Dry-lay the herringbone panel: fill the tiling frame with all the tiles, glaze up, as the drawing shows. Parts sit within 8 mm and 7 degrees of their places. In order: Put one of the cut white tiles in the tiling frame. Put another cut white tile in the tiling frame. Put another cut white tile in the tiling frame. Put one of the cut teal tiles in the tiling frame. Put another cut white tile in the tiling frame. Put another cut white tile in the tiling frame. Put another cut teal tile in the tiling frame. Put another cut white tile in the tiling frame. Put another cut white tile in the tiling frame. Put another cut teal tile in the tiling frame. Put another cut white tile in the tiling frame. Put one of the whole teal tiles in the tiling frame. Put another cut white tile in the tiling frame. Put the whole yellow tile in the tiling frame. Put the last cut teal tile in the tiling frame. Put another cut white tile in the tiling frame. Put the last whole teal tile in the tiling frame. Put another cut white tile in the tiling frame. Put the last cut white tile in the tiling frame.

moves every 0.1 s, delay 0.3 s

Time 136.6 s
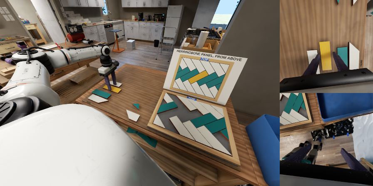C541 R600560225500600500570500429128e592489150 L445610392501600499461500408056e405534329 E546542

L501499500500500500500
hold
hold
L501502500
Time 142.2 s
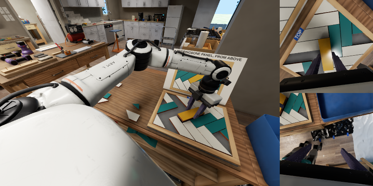C541 R600560225500600500570500429128e592489150 L571607330500600500535500406047e497527332 E546542

L500507500
L500505500
hold
L499500500
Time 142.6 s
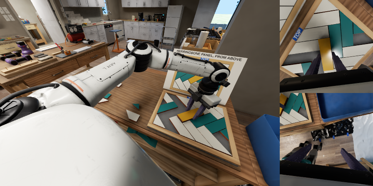C541 R600560225500600500570500429128e592489150 L571610330500600500535500406047e497528332 E546542

hold
hold
hold
L500500500500501500510
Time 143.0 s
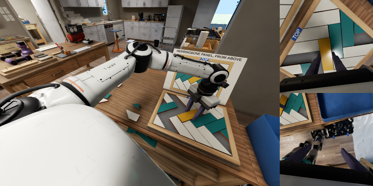C541 R600560225500600500570500429128e592489150 L571611330500600500535500406047e497529332 E546542

L500500500500501500506
hold
hold
hold
hold
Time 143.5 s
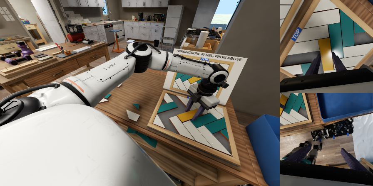C541 R600560225500600500570500429128e592489150 L571611330500600500534500406049e497529332 E546542

L496497501500497500500e496494502
L489492503500491500500e489489506
L477487506500483500500
L464486510500473500500
